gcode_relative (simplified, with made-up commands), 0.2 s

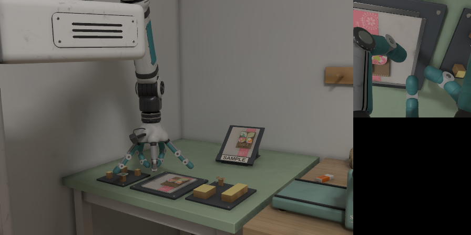R 488 370 51, 1 0 -100, 49 87 0, 33, tips 0 -25 133, 112 -37 130, 14 20 133, -14 20 133, -112 -36 130. Base. Camera -152 -584 404, 60 78 -17, 79 -61 -2

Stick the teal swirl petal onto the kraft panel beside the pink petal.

G91 G1 X-34.7 Y40.0 Z2.0 A0.0 B0.0 C0.0 S32.9
M100 (little) -1.0 -0.4 -1.0
